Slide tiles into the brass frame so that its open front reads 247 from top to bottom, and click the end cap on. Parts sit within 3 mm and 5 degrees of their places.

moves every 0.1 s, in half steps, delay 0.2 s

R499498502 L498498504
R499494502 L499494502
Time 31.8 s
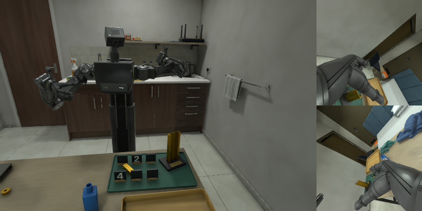C520 R392556459599500516515534407081t513490603i518589604m503590605r489590602l476588586e319597526 L521530478482514403405473514080t513510603i518411604m503411605r489410602l476412586e546543581

R499484502e500484500 L499482502e501484498
R498466504e500468500 L499466502e500466500
R498448504e501452498 L498448504e501454498
R498436504e500444496 L498436504e502450492
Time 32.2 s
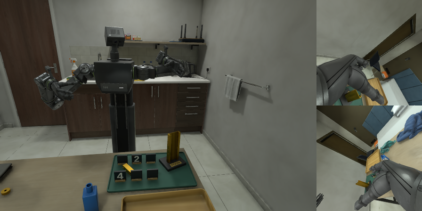C520 R392554459599500516515534407081t513490603i518589604m503590605r489590602l476588586e319596526 L521528478482514403405473514080t513510603i518411604m503411605r489410602l476412586e546543581

R498436504e500442496 L498434504e502448492
R499442502e499444497 L499442502e500446496
R499446502e500448500 L499448502e501448498
R499448502e500448500 L498448504e500448500
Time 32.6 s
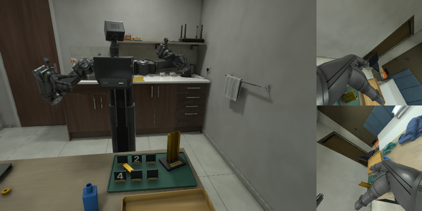C520 R391544459599500516515534407081t513490603i518589604m503590605r489590602l476588586e319587525 L521518478482514403405473514080t513510603i518411604m503411605r489410602l476412586e547534580

R498448504e500448500 L498446504e500448500
R498450504e500450500 L498448504e500448500
R498454504e501454503 L499454502e499450502
R499466502e503460506 L499466502e499452506
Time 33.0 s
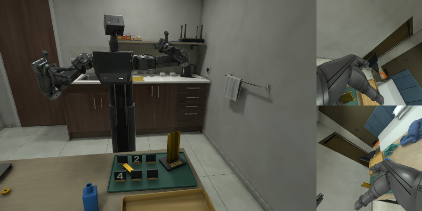C520 R392535459599500516515534407081t513490603i518589604m503590605r489590602l476588586e319578525 L521509478482514403405473514080t513510603i518411604m503411605r489410602l476412586e547525580

hold
L498492504
hold
hold
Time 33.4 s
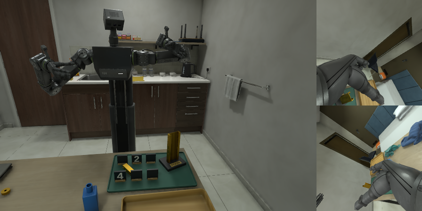C520 R392529459599500516515534407081t513490603i518589604m503590605r489590602l476588586e320571526 L521504478482514403405473514080t513510603i518411604m503411605r489410602l476412586e546517581

hold
hold
B501500502
B507503509
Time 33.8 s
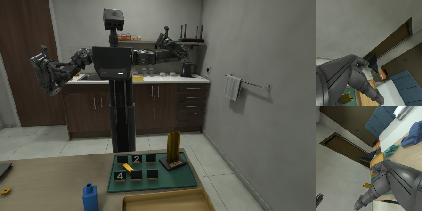C520 R392529459599500516515534407081t513490603i518589604m503590605r489590602l476588586e320571526 L521503478482514403405473514080t513510603i518411604m503411605r489410602l476412586e546517581

B516507522
B527512536
B536517549
B544521560
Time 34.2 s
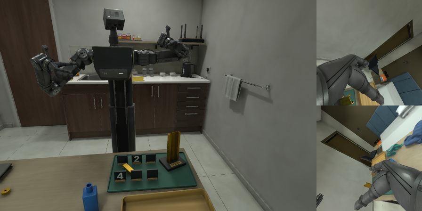C520 R398529455598500520519534408081t513490603i518589604m503590605r489590602l476588586e323571520 L526503480486514402404473510080t513510603i518411604m503411605r489410602l476412586e548517582

R507500495 B549524568
B552526573
B554528576
B554528576
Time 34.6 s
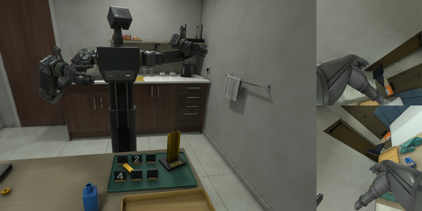C520 R432529433593500538535534413081t513490603i518589604m503590605r489590602l476588586e343571488 L554503481504515401404473492080t513510603i518411604m503411605r489410602l476412586e555517586

B552526572
B547523566
B541520557
B533516547
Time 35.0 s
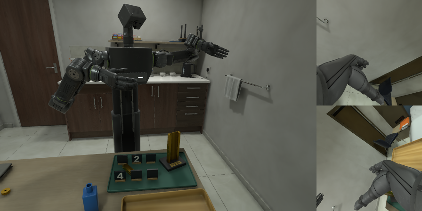C520 R477529418582500557553534423081t513490603i518589604m503590605r489590602l476588586e378571452 L586504491525515404408473472080t513510603i518411604m503411605r489410602l476412586e563517594

B524511534
B514506520
hold
hold
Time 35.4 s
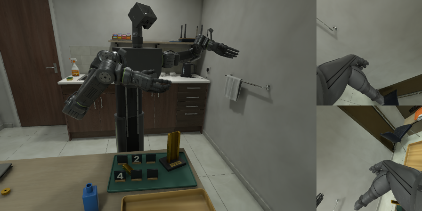C520 R504529414574501567563534430081t513490603i518589604m503590605r489590602l476588586e405571433 L603504500537514408413472460080t513510603i518411604m503411605r489410602l476412586e567517601

hold
hold
hold
hold
